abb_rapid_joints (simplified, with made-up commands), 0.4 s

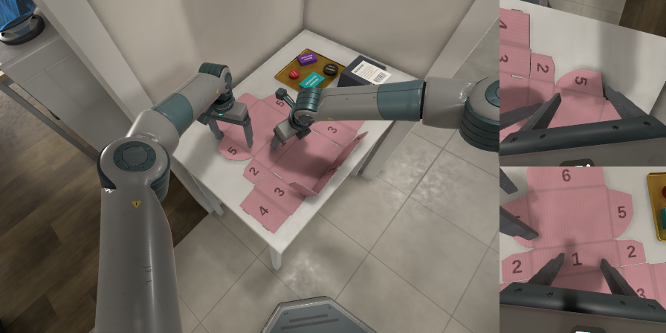R joints 89 11 -113 71 -97 51 -140, 769 -3 818, 31 15 -94, 43 -90 0, 90. L joints 90 13 -115 45 -69 73 -1, 786 172 842, -3 -3 -100, 49 87 -4, 110. Torso joints 697. Base. Camera 288 115 1539, 48 2 -88, -14 -99 -10
T_ROB_R: MoveAbsJ [88.6,10.9,-113.2,70.6,-97.2,51.2,-139.7], v10, fine, tool0;
T_ROB_R: g_MoveTo 90.3;
T_ROB_L: MoveAbsJ [89.7,13.2,-115.3,45.0,-69.2,72.9,-1.2], v10, fine, tool0;
T_ROB_L: g_MoveTo 110.0;
Set_torso [696.6];
Set_base [0.0,0.0,0.0];

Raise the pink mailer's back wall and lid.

T_ROB_R: MoveAbsJ [87.9,10.5,-113.4,69.8,-97.3,50.8,-139.8], v20, fine, tool0;
T_ROB_R: g_MoveTo 90.6;
T_ROB_L: MoveAbsJ [87.3,12.5,-115.6,44.4,-70.0,70.9,-0.9], v80, fine, tool0;
